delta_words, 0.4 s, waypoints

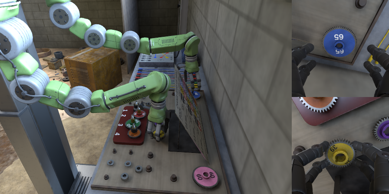R 34 604 664, 0 100 0, 45 0 89, 39, tips 19 -27 146, 18 28 146, -18 28 146, -18 -28 146. L 247 557 1025, 12 99 2, -15 -1 99, 99, tips 19 58 147, 18 -57 147, -18 -57 147, -18 57 147. Base. Camera 656, -2 53 85, 100 4 0

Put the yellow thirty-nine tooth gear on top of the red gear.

R left 1 up 1 close 15t499528488i501460482m501460482r501540482 L right 8 near 2 tipright 1 open 1t500500500i500500500m500500500r500500500 B500500500
